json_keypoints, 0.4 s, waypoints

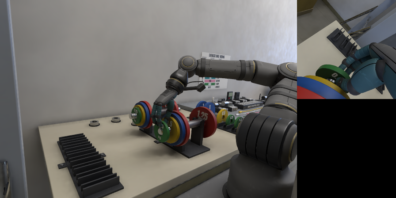R 330 82 125, 0 2 -100, 0 100 2, 11, tips 12 30 103, 20 53 105, 6 53 105. Base. Camera -88 439 301, 80 -57 -18, -57 -82 4
{"arm": {"points": [329.6, 79.0, 244.5, 330.0, 66.4, 124.2, 329.9, 97.0, 124.9], "thumb": [12.5, 29.8, 103.3], "index": [20.3, 52.8, 104.9], "middle": [5.7, 53.2, 105.1]}, "base": [0.0, 0.0, 0.000]}

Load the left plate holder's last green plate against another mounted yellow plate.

{"arm": {"points": [332.4, 110.0, 267.7, 323.7, 74.9, 151.1, 336.8, 117.3, 145.9], "thumb": [12.5, 18.8, 104.3], "index": [20.3, 57.5, 104.9], "middle": [5.7, 57.9, 105.1]}, "base": [0.3, 0.1, 0.001]}
